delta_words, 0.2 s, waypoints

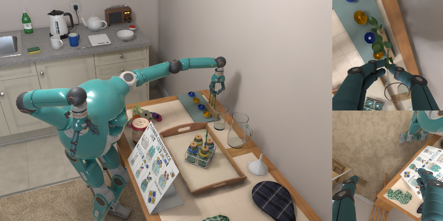R -319 949 1050, 0 100 0, 46 0 89, 126, tips 0 -75 146, 12 74 147, -12 74 147. L 375 1249 1913, 0 100 0, 100 0 -9, 4, tips 0 10 144, 12 -11 144, -12 -11 147. Base. Camera 1454, 1 59 80, 100 -2 0

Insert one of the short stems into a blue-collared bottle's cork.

R up 1 L up 4 tipaway 0 close 4t500496499i500507497m500501500 B500500500
